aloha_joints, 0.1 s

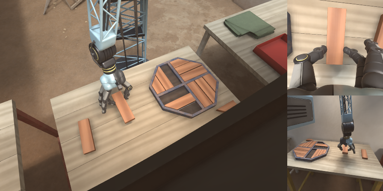R joints 5 65 -16 121 -42 -32 106, 604 -143 892, 34 6 -94, 27 -96 3, 49, tips 0 -37 175, 30 96 176, 0 35 177, -30 94 176. Torso joints 787. Base. Camera 983 -105 1586, -47 12 -88, 22 97 1
[0.079, 1.131, -0.272, 2.109, -0.729, -0.559, 1.852, 0.32, 0.000, -0.037, 0.175, 0.030, 0.096, 0.176, 0.000, 0.035, 0.177, -0.030, 0.094, 0.176, 0.787, 0.000, 0.000, 0.000]

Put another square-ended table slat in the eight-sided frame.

[-0.008, 1.127, -0.280, 2.177, -0.640, -0.594, 1.837, 0.23, 0.000, -0.011, 0.167, 0.030, 0.096, 0.176, 0.000, -0.004, 0.163, -0.030, 0.095, 0.176, 0.787, 0.000, 0.000, 0.000]
